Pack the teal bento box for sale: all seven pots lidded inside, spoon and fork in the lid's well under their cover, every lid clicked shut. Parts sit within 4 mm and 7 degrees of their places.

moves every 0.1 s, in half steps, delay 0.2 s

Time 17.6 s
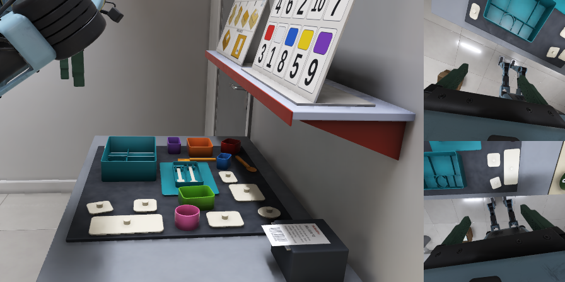C519 R432543470500600500533500405110e450508397 L401553541500600500533500406110e332511572

hold
B504502497
B513508490
B524516482
B535523474
B543528468
B546529466
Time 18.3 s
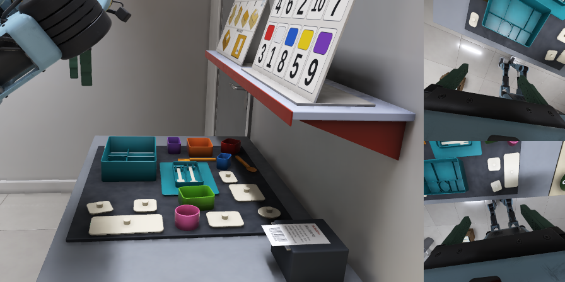C519 R440543474500600501528501404110e455508401 L413553547500600501528501404110e345511581

B545528466
B541526469
B533521475
B522514483
B510506492
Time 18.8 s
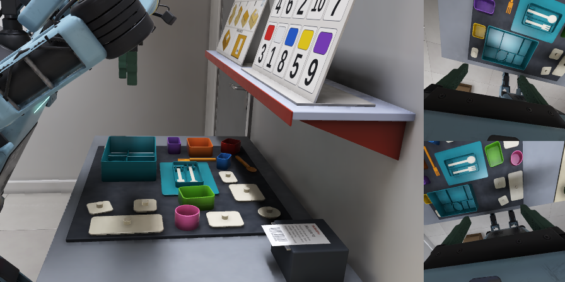C519 R461543483500600500517500401110e466508408 L442553559499600500517500402110e375511599

hold
hold
hold
hold
hold
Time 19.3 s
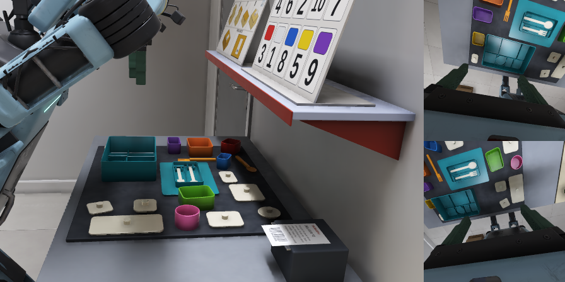C519 R464543484500600501515500401110e469508410 L447553560500600500515500401110e385511603

hold
hold
hold
hold
hold
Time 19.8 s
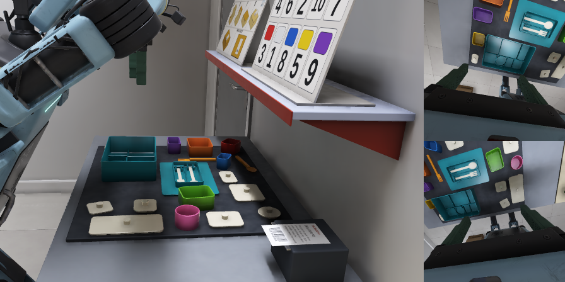C519 R465543484500600500515500401110e469508410 L447553560500600500515500401110e385511603

hold
L499500504500502500500
L499500513500506498500
L498502521500510498500e485508505
L498504527502512498500e480506504
L497504531502516498500e479512507
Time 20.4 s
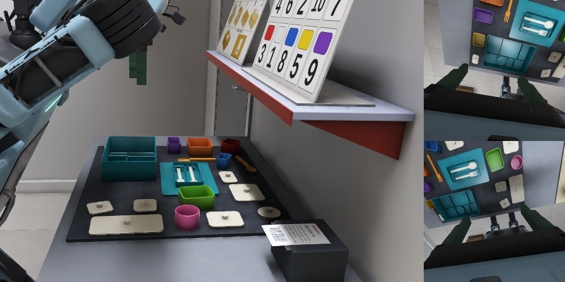C519 R465543484500600500515500401110e469508410 L447553562501600500512500401110e383512604

L496504538502520498500e478520511
L495506542501522496500e474524512
L493510544501526496500e472528514
L492514547501530496500e472532514
L492518549500534498500e474534514
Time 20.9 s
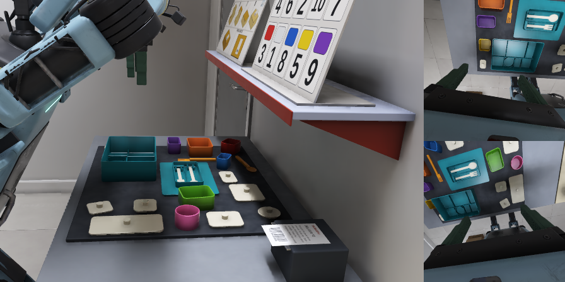C519 R465543484500600500515500401110e469508410 L446554571503600500496500400110e378516606

L492522549500536498500e477540515
L492526547502540498500e479542515
L493528544502544498500e483544514
L496532540502546498500e488544513
L499536535502548498500e493550514
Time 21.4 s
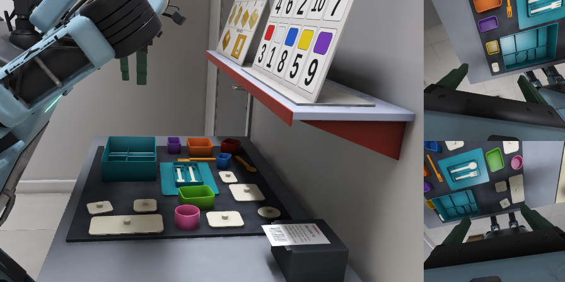C519 R465543484500600500515500401110e469508410 L444561585506600498459500409110e370530611

L501538531502552500500e499548513
L503540524502554500500e505548511
L506540519502556500500e510546510
L509538514502556500500e514544509
L512536510502556500500e518542508
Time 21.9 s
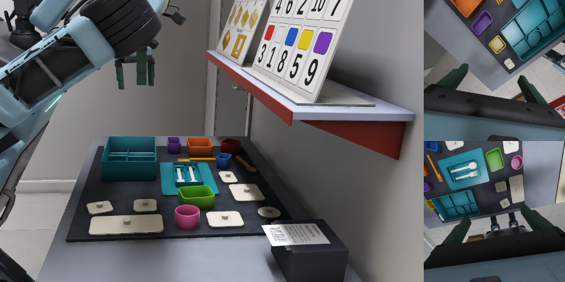C519 R465543484500600500515500401110e469508410 L444571594506600495421501439110e371543615

L517536504504554499500e524540507
L519532502504554499500
L518528500504552501500
L518526498504548501500e528528504
Re498496500 L520522496504546501500e525516501
